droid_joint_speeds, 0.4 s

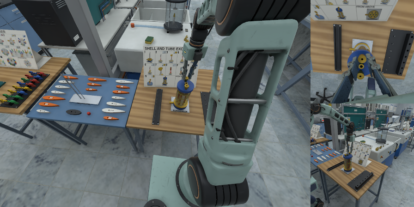R joints -11 26 -12 93 6 63 -23, 538 23 249, -1 0 -100, 36 -93 -1, 24. Torso joints 378. Base. Camera -8 144 704, 58 7 -81, 12 -99 0

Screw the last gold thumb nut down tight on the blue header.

[-0.32, 0.03, -0.44, 0.01, 0.23, 0.01, 1.79, 0.90, -0.002, 0.000, 0.000, 0.000]
